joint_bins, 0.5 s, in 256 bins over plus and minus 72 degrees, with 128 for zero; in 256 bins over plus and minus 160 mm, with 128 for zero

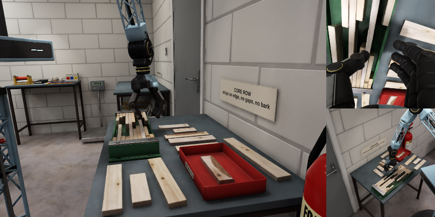R joints -20 52 19 116 -57 18 50, 532 342 104, 5 3 -100, 80 59 6, 50, tips 0 -38 176, 30 36 178, 0 36 178, -30 36 178. Torso joints 708. Camera 855 -524 336, -27 94 -22, 96 27 -3

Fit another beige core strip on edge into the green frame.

145 140 152 115 120 145 60 85 128 128 128 128 128 128 128 128 128 128 128 128 128
